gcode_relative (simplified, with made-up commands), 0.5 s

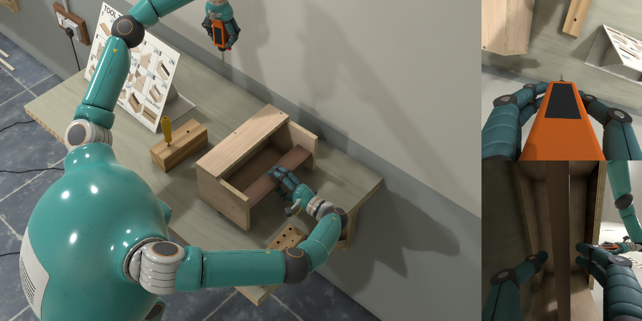R 535 -1 89, -30 95 1, -1 -1 100, 42, tips 0 -30 146, 12 29 147, -12 29 146. L 582 386 344, 2 1 -100, -52 86 0, 35, tips 0 26 144, 12 -26 146, -12 -26 146. Base. Camera -136 -1044 1605, 31 58 -76, 86 -50 -3

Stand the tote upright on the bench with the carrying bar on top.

T1 G91 G1 X0.0 Y0.0 Z0.0 A0.0 B0.0 C0.0 S23.1
T1 M100 (thumb) 0.0 7.9 0.0
T1 M100 (index) 0.0 -7.6 0.0
T1 M100 (middle) 0.0 -5.7 0.0
T2 G91 G1 X0.0 Y0.0 Z0.0 A0.0 B0.0 C0.0 S19.9
